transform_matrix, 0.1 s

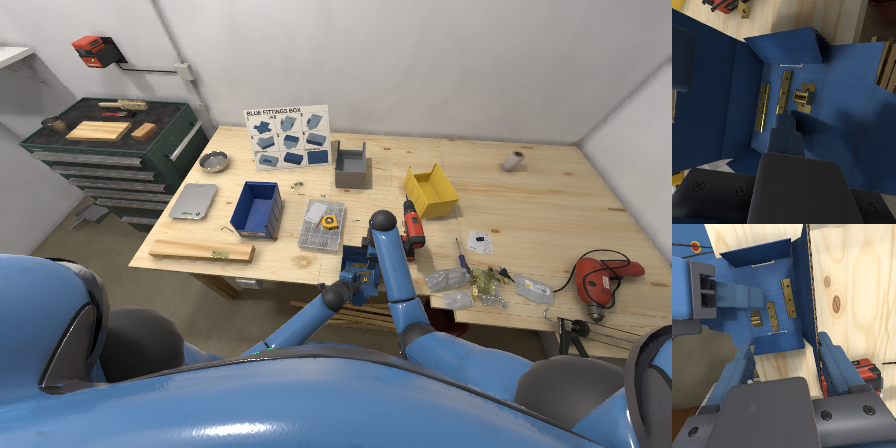R 469 -85 926, -2 2 -100, 100 -1 -2, 71. L 429 -39 828, 65 -35 -68, -72 0 -69, 0. Base. Camera 99 8 1685, 55 6 -83, 10 -99 0
right matrix: 0.007 1.000 -0.021 0.469 1.000 -0.007 0.023 -0.085 0.023 -0.021 -1.000 0.926; gripper: 0.071
left matrix: -0.244 -0.723 0.646 0.429 -0.937 0.003 -0.350 -0.039 0.251 -0.691 -0.678 0.828; gripper: 0.000
base: 0.000 0.000 0.000

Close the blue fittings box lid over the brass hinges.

right matrix: 0.006 1.000 -0.006 0.441 0.991 -0.005 0.135 -0.083 0.135 -0.007 -0.991 0.924; gripper: 0.070
left matrix: -0.242 -0.731 0.638 0.429 -0.937 0.005 -0.349 -0.039 0.252 -0.683 -0.686 0.823; gripper: 0.003
